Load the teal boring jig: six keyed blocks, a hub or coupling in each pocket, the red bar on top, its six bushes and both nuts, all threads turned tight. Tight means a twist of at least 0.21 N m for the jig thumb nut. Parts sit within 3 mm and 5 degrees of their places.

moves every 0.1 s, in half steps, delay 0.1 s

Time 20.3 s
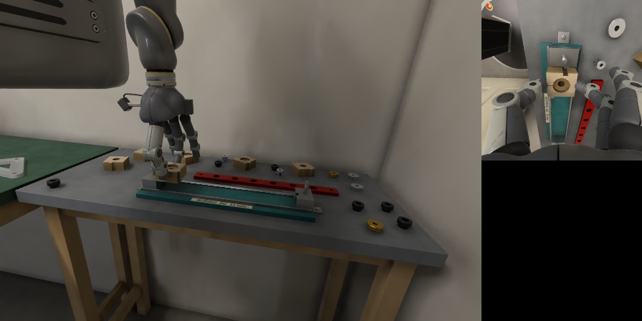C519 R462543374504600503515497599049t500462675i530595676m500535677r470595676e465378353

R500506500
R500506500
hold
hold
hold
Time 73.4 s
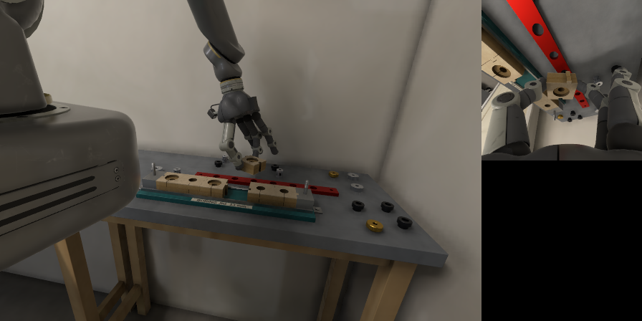C519 R509543392524595482574494567049t500462675i530602674m500535678r470595676e454402353

R499496477499586502500
R502496476498586499500
R503494474500586500500
R501496473499588502500
R501496473499588502500
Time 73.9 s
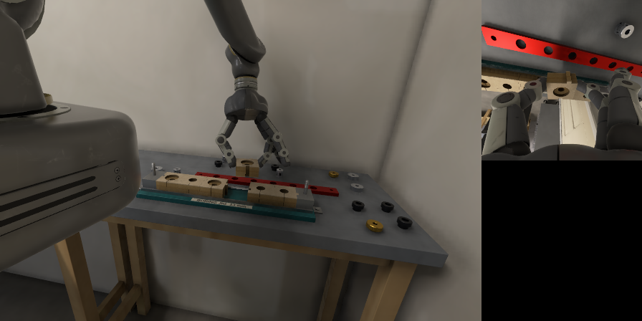C519 R508542385502595470599495489049t500462675i530602674m500535678r470595676e457406358

R504496472500586500500
R502496471500586500500
R500496470499586502500
R500496470499586502500
R500498470500586500500
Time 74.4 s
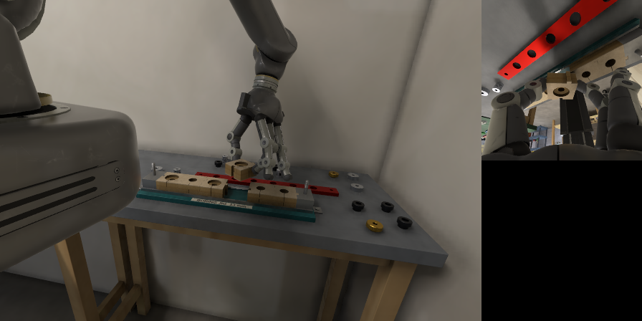C519 R508541378478595479557495418049t500462675i530602674m500535678r470595676e461406357

R501498469500584500500
R500498470500578500500
R499500470500564500500
R498504471500546500500
R499508477500528500500
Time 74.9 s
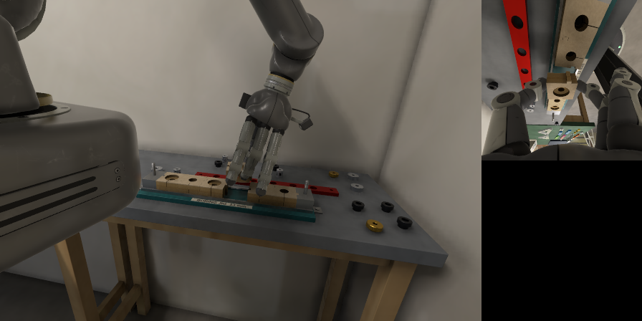C519 R508541370470595497493495400049t500462675i530602674m500535678r470595676e463403354

R501508487500512500500
R500508496
R498506499
R500504500500500500500
hold
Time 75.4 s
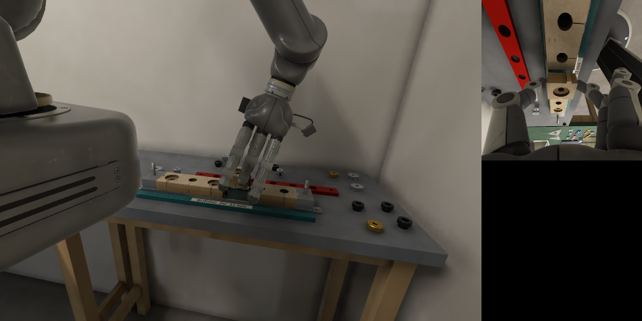C519 R508543368470595499487495401049t500462675i530602674m500535678r470595676e464404354

R500500500
hold
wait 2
R500504500499500502500
R501510503500500504500
R501510503
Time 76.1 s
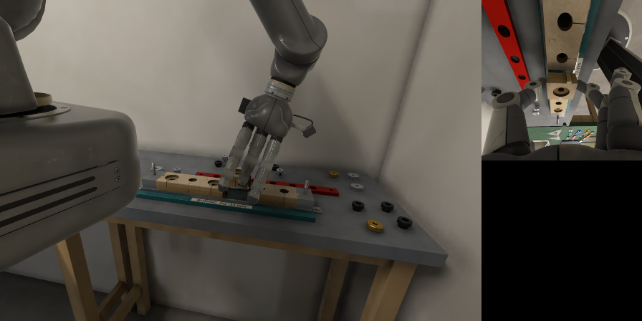C519 R508544368469595499487495401049t500462675i530602674m500535678r470595676e465405356

R500506500
R499506497
R501506498
R502504501
hold
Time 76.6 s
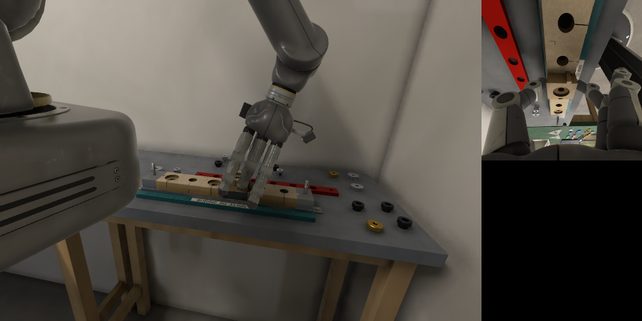C519 R508546369468595499487495401049t500462675i530602674m500535678r470595676e466406357

hold
R498506499
R500514500
R500516500
R500516500
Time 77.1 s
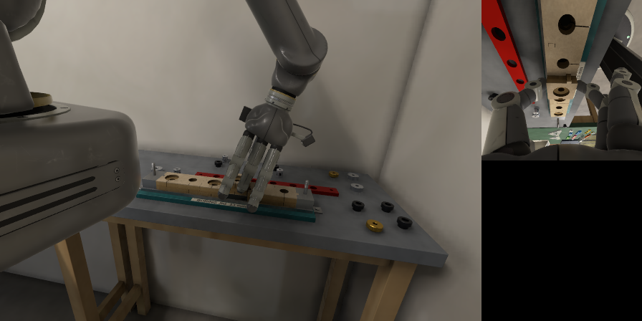C519 R508548369468595499487495401049t500462675i530602674m500535678r470595676e467408358

R501516498
R500514500
R500510500
R500506500
hold
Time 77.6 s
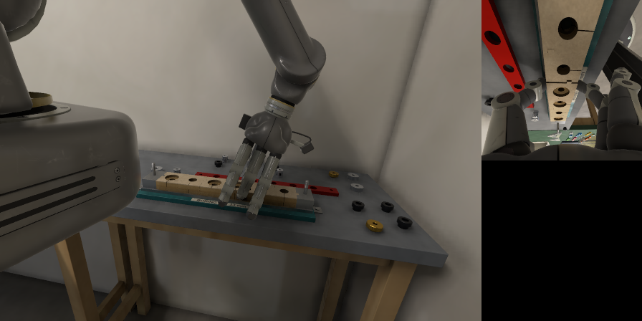C519 R508552369468595499487495401049t500462675i530602674m500535678r470595676e468410360

hold
R500500500
hold
Rt500519495m500470491
Rt500510500i500510494m500476495r500505498
Rt500489507i500509494m500501504r500515492
Rt500462506i500515490m500537505r500520488
Rt500450499i500519485m500550500r500519487
Rt500458494i500516487m500542496r500517487
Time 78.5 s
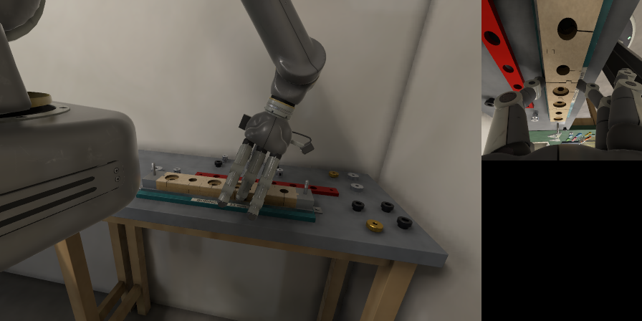C519 R508552369468595499487495401092t500440683i530612667m500556684r470611667e468410360

Rt500476494i500508493m500524495r500510492
Ri500503497m500511497r500506495
hold
Rt500502499m500497499
R500494500t500511499m500489499
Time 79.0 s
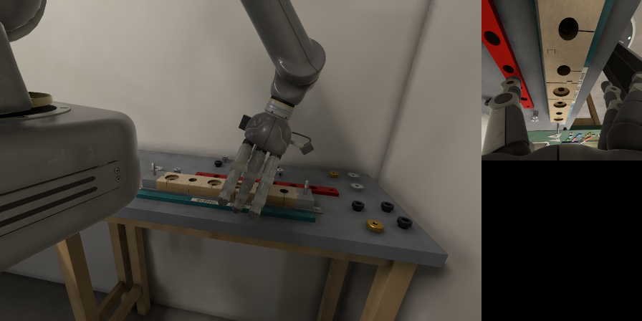C519 R508552369468595499487495401152t500408677i530624657m500590678r470624657e468410360

R500486500m500489500
R500478500t500510499m500489500
R498472499t500508499m500488500
R495474502500498500500t500507500m500489500
R487482507500496500500t500507500m500489500
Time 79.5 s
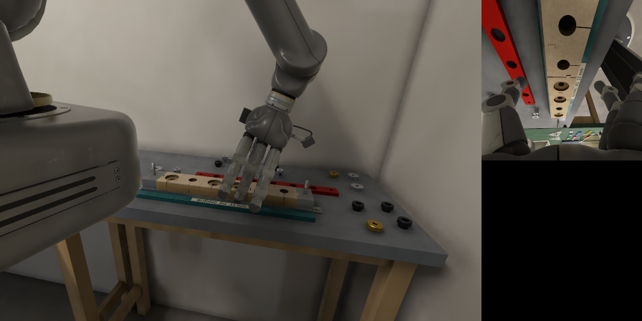C519 R508547369468595499487495401123t500424676i530625657m500570678r470625657e466406357

R476488514500490500500t500507500m500488500
R467490518499482497500t500507500m500488500
R462494523500470496500t500508500m500488500
R459496525500462496500t500509499m500488499
R456498526499456493500t500509499m500488494
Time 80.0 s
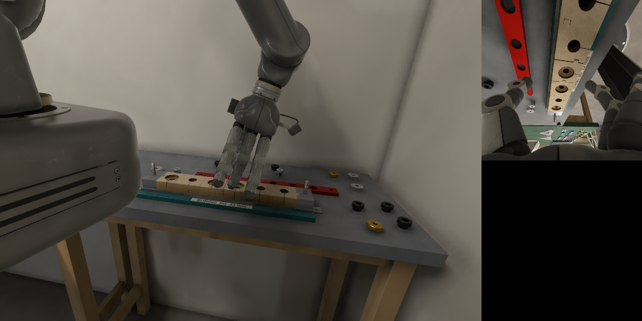C519 R500544373471595494506495400096t500434676i530625657m500553678r470625657e458403355

R452500529502452492500t500509500m500488488
R448500528504450493500t500510500m500487484
R449502527504450493500t500510500m500489488
R452502526504450493500t500510498m500497494
R451502528503450495500t500512491m500498499
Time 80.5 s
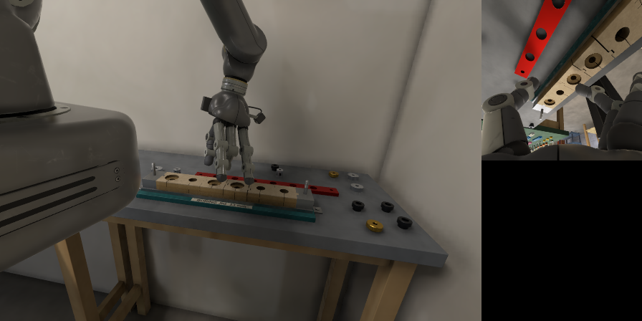C519 R486544380483597485551495414062t500447676i530625657m500532661r470625657e446401352

R451502528505452496500t500512487m500498500
R451502528506452494500t500512485m500497500
R452500526507450495500t500510491m500499499
R452500526506450497500t500504501i500497503m500492497r500497503
R452502526506452497500t500495504i500500501m500499500r500500501
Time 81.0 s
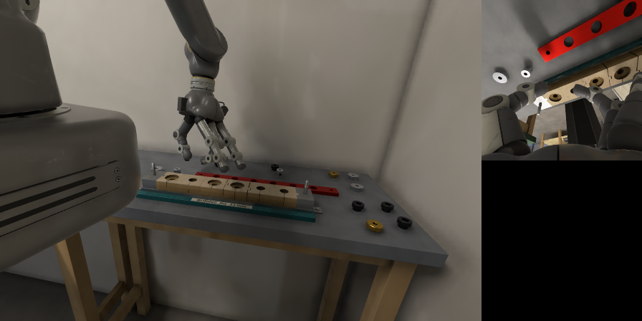C519 R473544388496599485585496447041t500466659i530625657m500530660r470625657e438399348

R452502526508450498500t500499498m500501501
R450502525508450498500t500502496i500501499r500501499
R452502524507452499500
R453502527509452500500t500503499
R453502527509450500500t500504499i500501499m500497499r500502498
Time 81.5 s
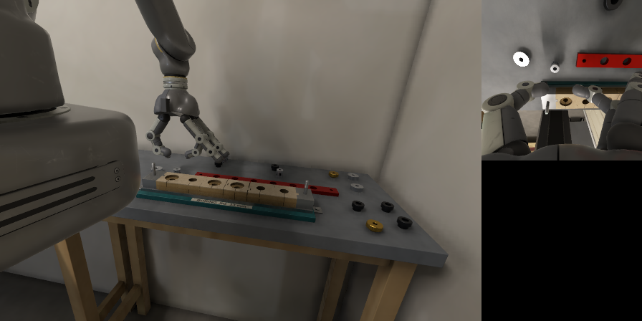C519 R459545395504600492600496493040t500466658i530623658m500529660r470623659e434397345

R452502524506452501500t500502500i500502498m500501500r500503497
R455504523506454501500m500501500
R461508522507460504500
R464508519505468503500
R468510517504480502500
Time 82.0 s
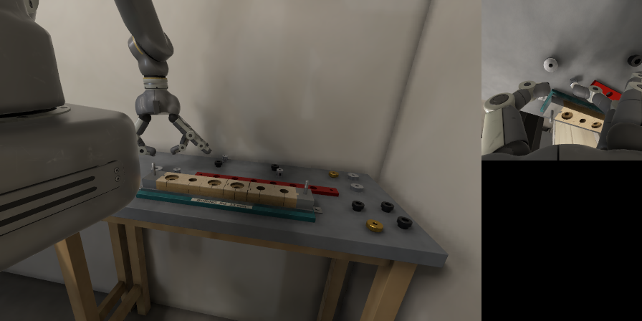C519 R447546402504600500593496536038t500468658i530623659m500529660r470622659e433398345

R473514515502488501500
R486518508
R494522503
R497524501502500501500
R500524500
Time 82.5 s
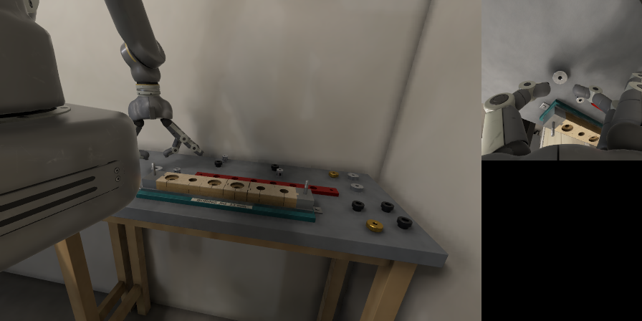C519 R442551405504600501590496543038t500468658i530623659m500529660r470622659e431401349

R501518498
R500512500
R500506500
hold
R501502498
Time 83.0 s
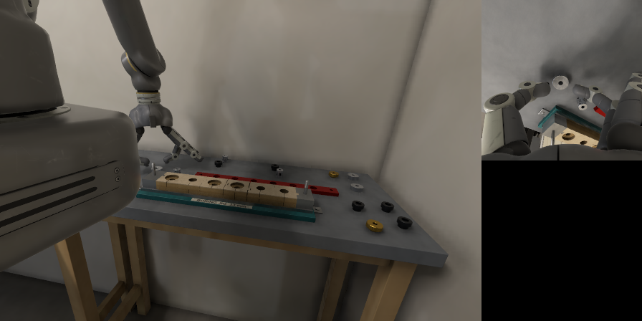C519 R442555405504600502590496543038t500468658i530623659m500529660r470622659e431402351

R500502500
R500502500
hold
hold
hold
R502508501
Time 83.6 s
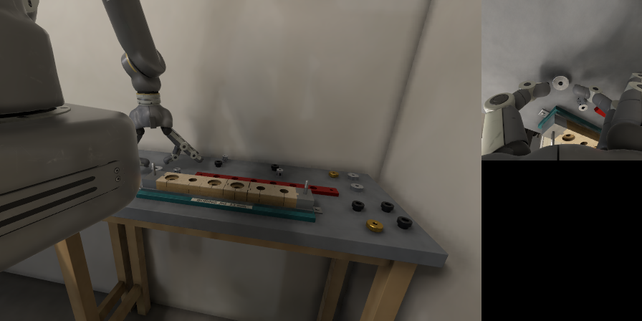C519 R442556405503600502590496543038t500468658i530623659m500529660r470622659e431403352

R502516501
R500516500
R500512500
hold
hold
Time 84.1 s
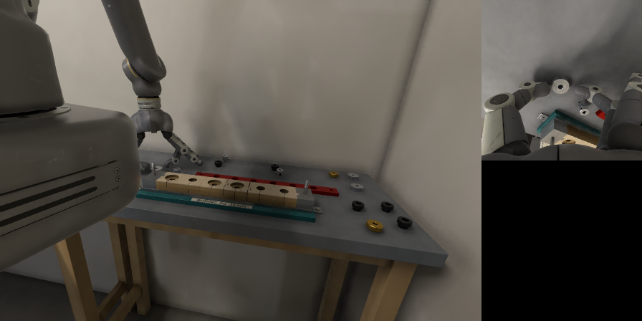C519 R442559405504600502590496543038t500468658i530623659m500529660r470622659e431405354

hold
Rt500504499i500502498m500496500r500502498
Rt500512499m500488500
Rt500502499i500501499m500498499
Rt500498500i500502498m500498500r500503497
Rt500497500m500498500
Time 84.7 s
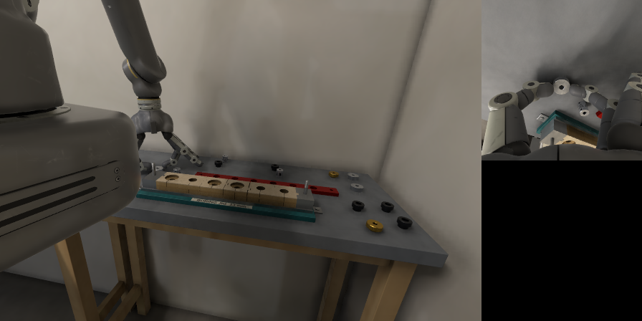C519 R442559405503600502590496543027t500474658i530622659m500524660r470621660e431405354

Rt500501499i500501499m500494499r500502498
Rt500503500i500503497m500498500r500504496
Rt500506500m500496500r500504496
Rt500501500m500499500
Rt500502499i500501499m500495498r500502498
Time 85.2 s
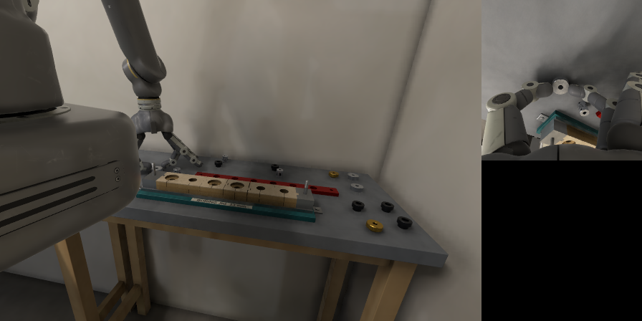C519 R442559405503600502590496543024t500474658i530621660m500521660r470620661e431405354

Rt500503498i500497502m500492496r500498502
Rt500504498i500493505m500491496r500495504
R500498500t500505498i500493505r500493505
R500486500i500496503m500491496r500493505
R501472498500502500500r500493505
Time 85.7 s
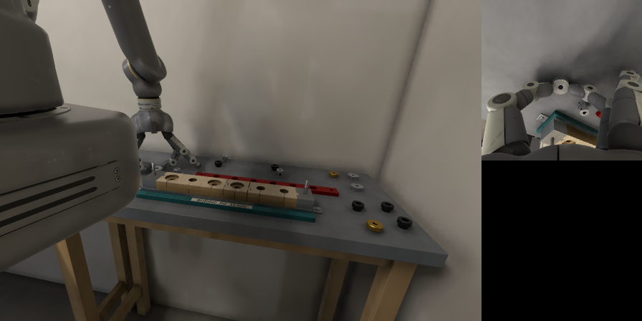C519 R442559405503600502590496543024t500473658i530608670m500521660r470613667e431404353

R506464489500508500500i500501499r500493505
R513464480501518498500
R522468469500538496500r500499501
R529476456500560496500
R535480449501574494500
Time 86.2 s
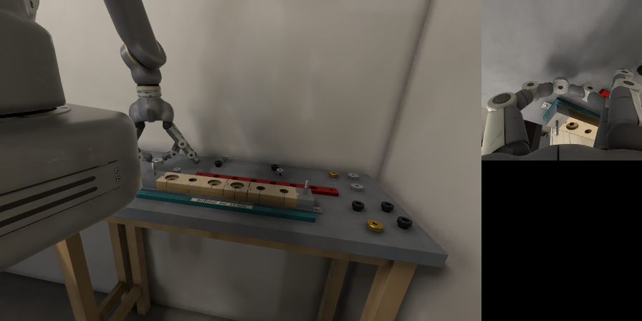C519 R446549399506600501597494522024t500473658i530604673m500521660r470607671e429398344

R541482443499582493500
R540484440497584494500
R542486441495582493500
R539490446495576493500
R535496453495566493500e476506498
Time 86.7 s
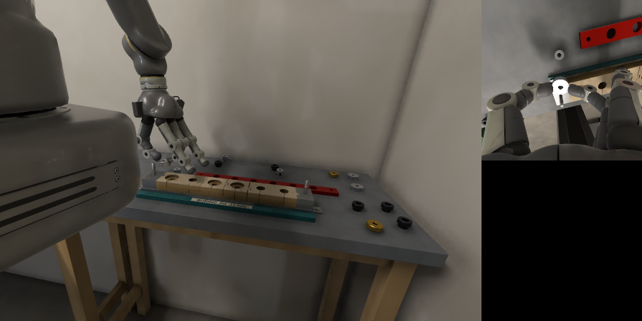C519 R457545383510599494584488447024t500473658i530603673m500521660r470606672e423395337

R528502461496548495500e481508505
R521506470496528498500
R514508483498514499500
R506510494
R501508498
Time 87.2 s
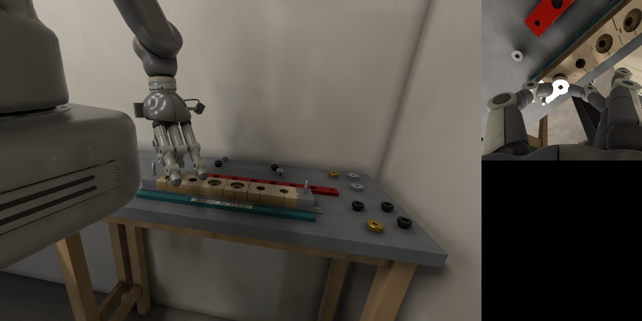C519 R463546375509599488561485422024t500473658i530603673m500521660r470606672e422397339

R500504500
hold
hold
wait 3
R500506500
R500510500502500501500
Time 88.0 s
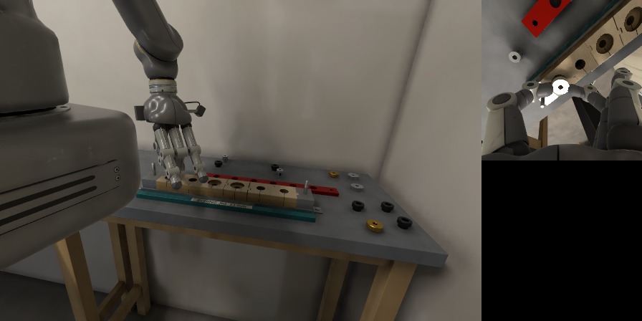C519 R463547375509599488562485423024t500473658i530603673m500521660r470606672e421397340

R500508500
R502506501
R499504502
R496502503502500501500
R497502501505500503500
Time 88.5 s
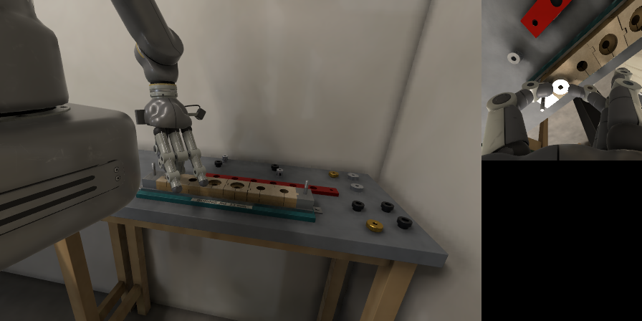C519 R463549375509599489562486423024t500473658i530603673m500521660r470606672e422398341

R499502497508500507500
R503500499510500508500
R504500500508500507500
R504502500508500507500
R503504499508500507500
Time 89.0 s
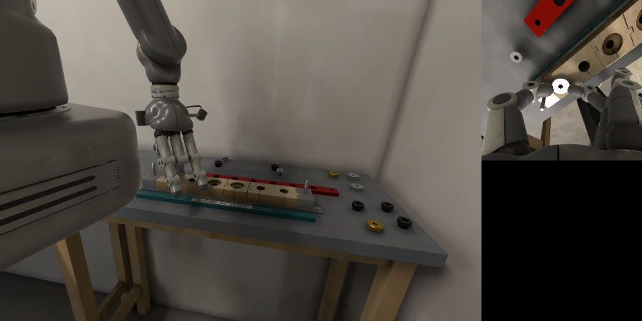C519 R463550375503600496562495422024t500474658i530603673m500521660r470606672e430395340

R503504499
R501504498
hold
R500502500
hold
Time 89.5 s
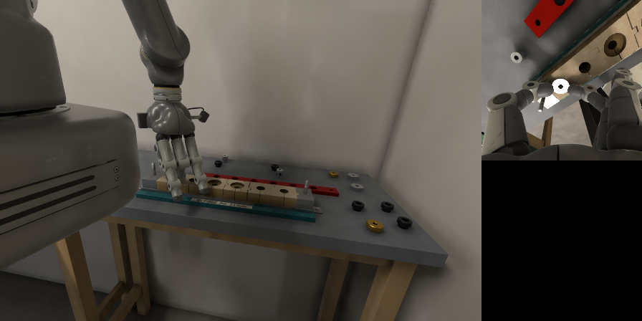C519 R463550375501600499562498422024t500474658i530603673m500521660r470606672e433394340

hold
R500502500t500504498i500503498m500493497
Rt500501499i500501499m500498499r500501500
Rt500499500i500501500m500501500
R500498500t500498500m500502500
R500490500t500496500m500504500r500500501
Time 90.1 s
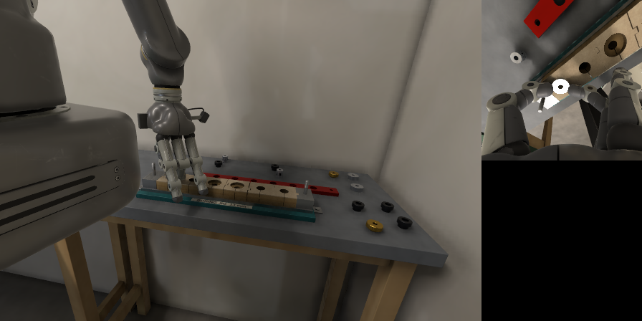C519 R463550375501600498562498422025t500473658i530602674m500521660r470606671e433394340

R500482500t500494500i500508495m500508500r500506496
R499476506500494500500t500496500i500513491m500507500r500510493
R498476517500486500500r500509493
R495484534499468497500r500513490
R492496548498450499500i500505496
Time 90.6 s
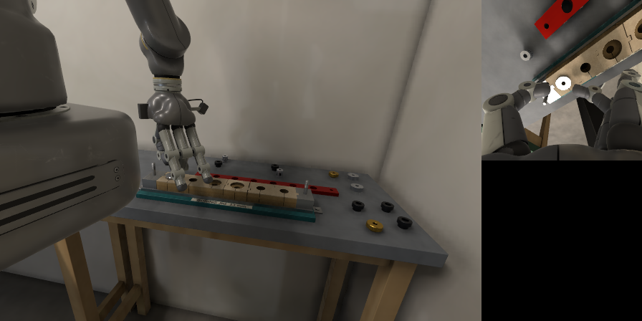C519 R463545379502600499572498431038t500468658i530613667m500529660r470613667e432392336

R491508561498436499500i500512490
R491514566498428499500
R490516559500432500500r500505496
R491518550500442500500r500505496
R494520536502460501500i500504497r500504496
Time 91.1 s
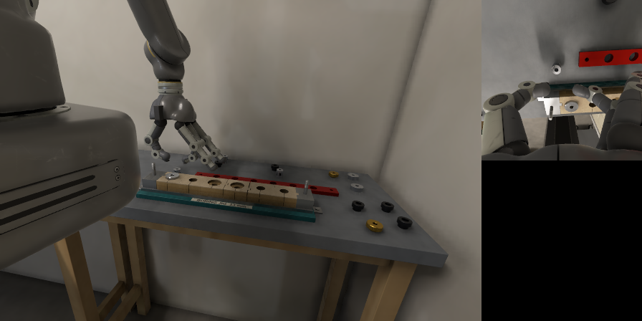C519 R460549395504600499599496486038t500468658i530622659m500529660r470622659e434398346

R497520521502478501500
R500514509503490499500r500503497
R499508502i500501499r500503497
R500506500500500500500
hold
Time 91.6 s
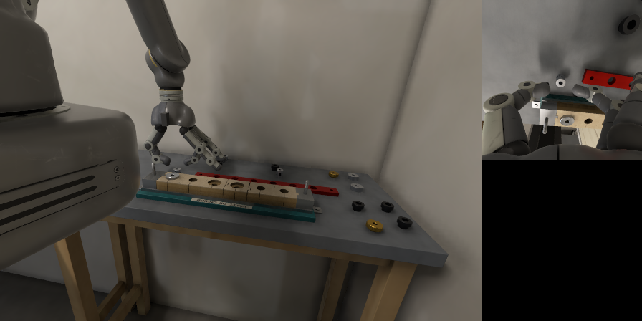C519 R459552398504600500600496497038t500468658i530625657m500529660r470621661e435400349

Rr500503497
hold
R501500498r500503497
Rr500503497
Rr500503497
Rr500507494
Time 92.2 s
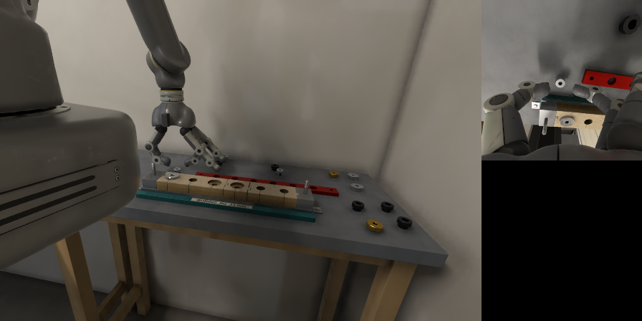C519 R460553398504600500600496497038t500468658i530625656m500529660r470617663e435400350

Rt500505500m500496500
R500508500m500495500
R501514498t500505500m500495500
R501516498
R500512500t500498500m500499500
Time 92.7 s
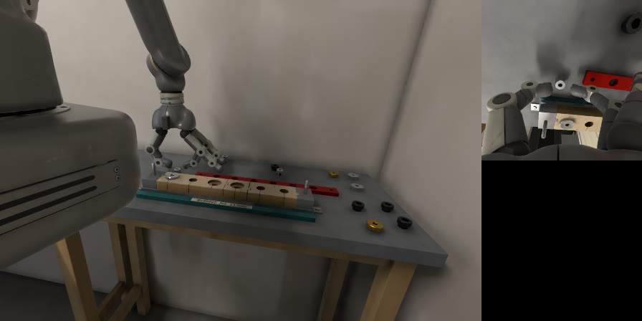C519 R460555398504600499600496497028t500473658i530625656m500524660r470625657e435402352

Rt500500499i500497503m500496499r500498501
R500502500t500502500i500500501m500499500r500499500
Rt500502499i500499501m500498499r500499500
Rt500502500i500501499m500501500r500502499
Rt500504500m500496500
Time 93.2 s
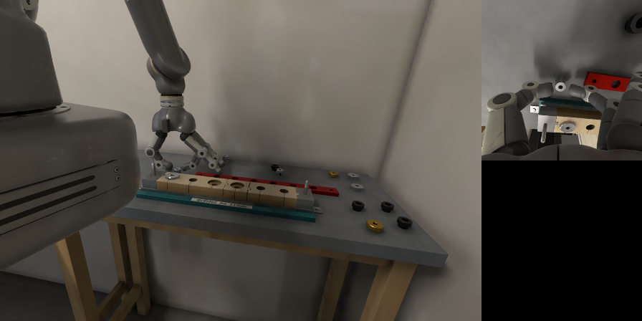C519 R459556398504600500600496497025t500474657i530623658m500522659r470624657e435402352

Rt500505501
Rt500505500m500496500
Rt500504500m500496501
Rt500504500m500496501
Rm500495500
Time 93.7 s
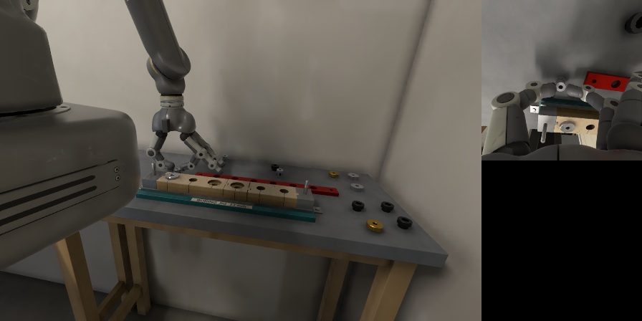C519 R459556398504600500600496497013t500480658i530623658m500516660r470625657e435402352

Rt500501500m500498500
Rt500500499i500501499m500497498
R500498500t500502498i500498502m500495497r500497503
R500488500i500496504r500494505
R503474499500502500500t500504498i500495504m500494498r500493506
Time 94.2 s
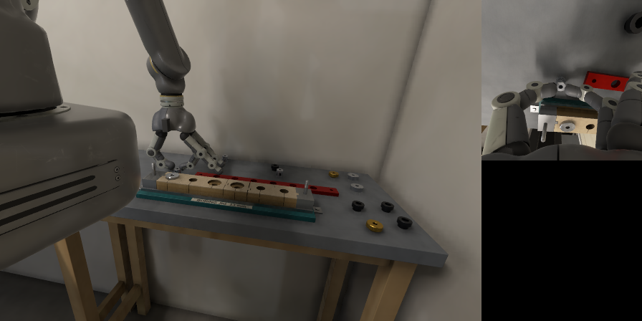C519 R459555398504600500600496497012t500480658i530621661m500515660r470622660e435401351

R509466489499510497500i500494505m500494497r500492506
R514464475499522493500t500505498i500493505m500493497r500492506
R525464459498544487500t500506497i500492506m500492496r500492506
R535466444495562484500i500493505r500492505
R541470438492570482500i500493504r500492505
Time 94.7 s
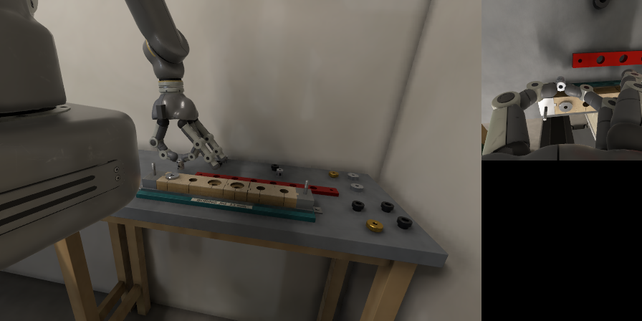C519 R465545389511599496593488466011t500480658i530610669m500515660r470610669e428396342

R542474436489572483500i500496503r500493504
R539482442488562484500i500496502r500493504
R533490452489550487500
R525504468490532492500i500501499r500495502
R513514480495514497500
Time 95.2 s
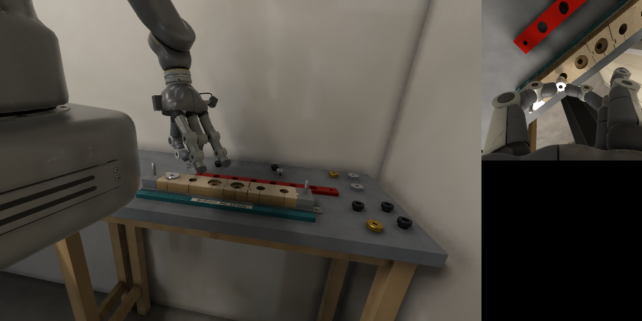C519 R475541375517597480562474426011t500480658i530601675m500515660r470600674e419399342

R508514490r500496501
R502510496r500496502
R500506500
R500504500
R500502500
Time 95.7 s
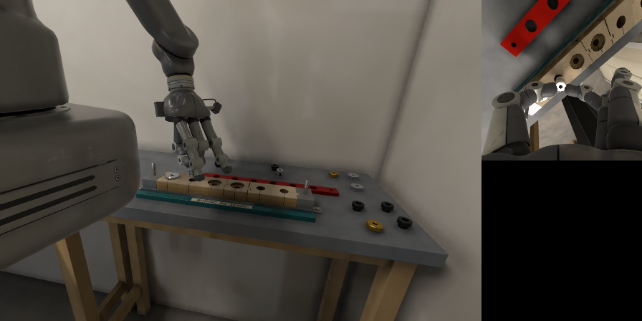C519 R476544374517596479560473425011t500480658i530603673m500515660r470595676e419401344

hold
hold
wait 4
R500504500502502501500
R500508500503502504500
R500508500
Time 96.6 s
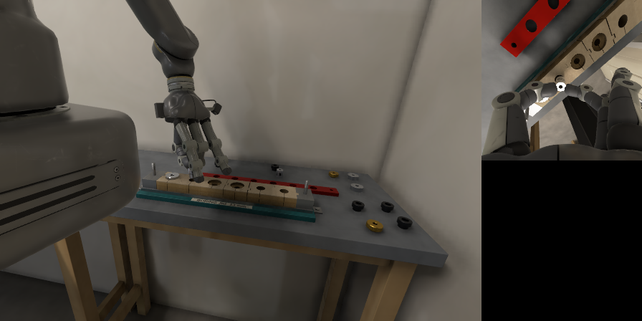C519 R476545374515597479560474424011t500480658i530603673m500515660r470594677e420401345

hold
R499502502
R498502504502500501500
R499504502505500503500
R502504496510500508500
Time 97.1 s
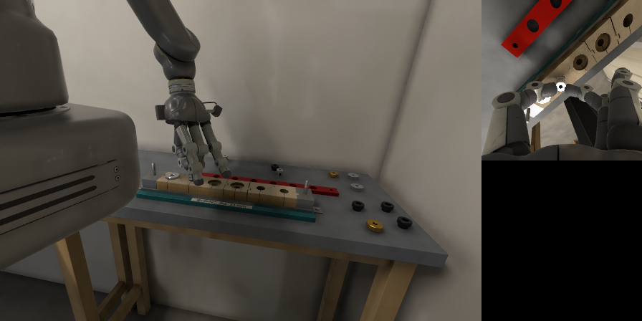C519 R475546374514597481560476424011t500480658i530603673m500515660r470594677e422401345

R504504493521500516500
R508504490529500523500e580460471
R508500493519500515500e552476481
Re518492492
R497500501
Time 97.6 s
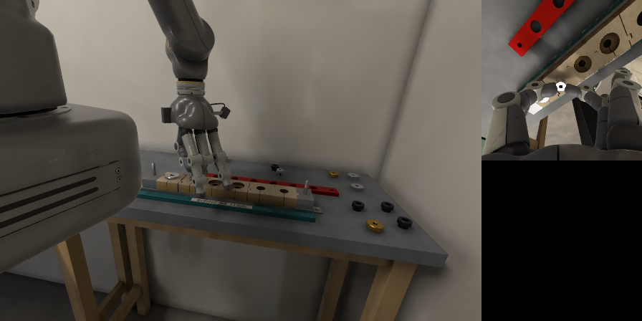C519 R476547373502600496562496422011t500480658i530604673m500515660r470594677e435394341

R498500499500500500500
hold
R501500498502500501500
R501506498504500505500
R502508496508500507500
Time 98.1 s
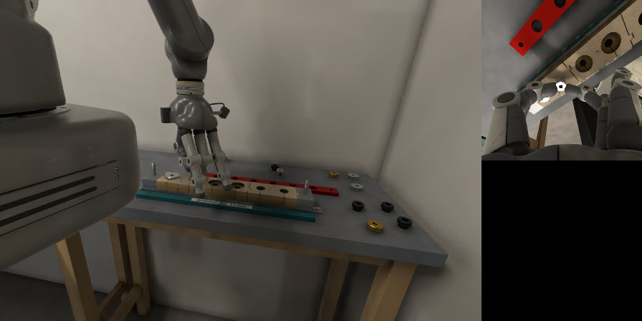C519 R476547373500600498562498422011t500480658i530604673m500515660r470594677e437394341

R504510497
R503512499
R499512502
R499508502
R500504500
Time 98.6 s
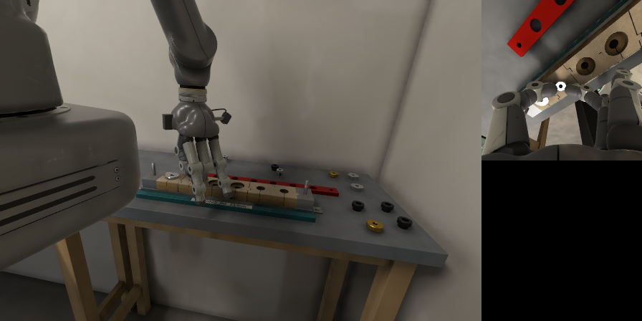C519 R477550373499600500562501422011t500480658i530604673m500515660r470594677e441394342

hold
hold
R501502498t500504497i500503498m500494497
Rt500501499i500501499m500498499
R500500500t500499500i500501500m500501500
R500498500t500498500m500503500
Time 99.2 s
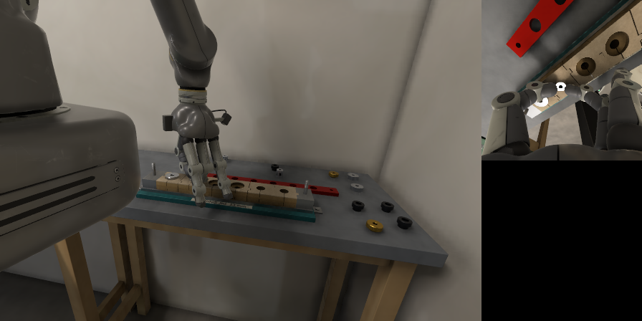C519 R477551373499600500562501422012t500480658i530601674m500515660r470594677e441395343

R500488500t500496500m500504500
R501476498t500491500i500510493m500511500r500513493
R504466500t500490500i500513491m500512500r500517491
R514462503500502500500i500513491r500517490
R545472509500506500500i500512490m500505500r500516489
